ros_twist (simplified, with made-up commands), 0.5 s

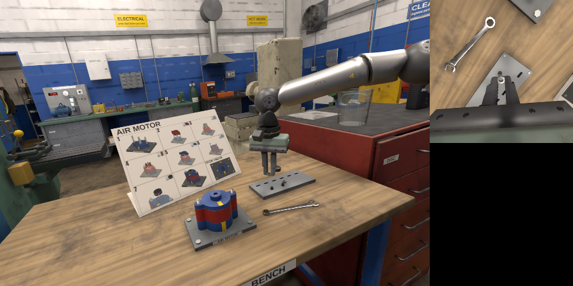R 392 -448 86, 0 -1 -100, 80 -60 0, 12. Base. Camera 623 102 377, -11 -95 -29, -98 15 -11

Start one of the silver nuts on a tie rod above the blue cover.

twist: {linear: {x: 0.179, y: 0.080, z: 0.071}, angular: {x: 0.01, y: 0.01, z: 1.13}}
gripper: {position: 0.000}
cmd_vel: {linear: {x: 0.000, y: 0.000}, angular: {z: 0.000}}
